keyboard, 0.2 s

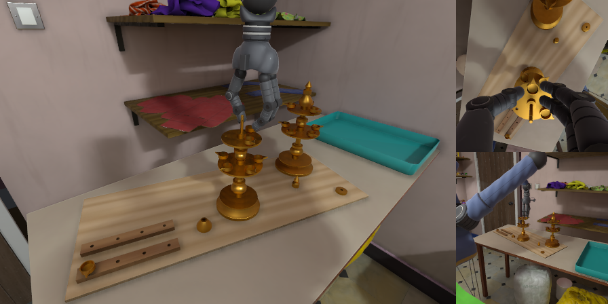R 61 205 545, 0 100 0, 80 0 -60, 29, tips 0 -26 177, 15 25 178, -15 25 178. Camera 478, 1 49 87, 100 -2 0

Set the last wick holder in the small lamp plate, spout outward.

> a6 r24 s14 e3
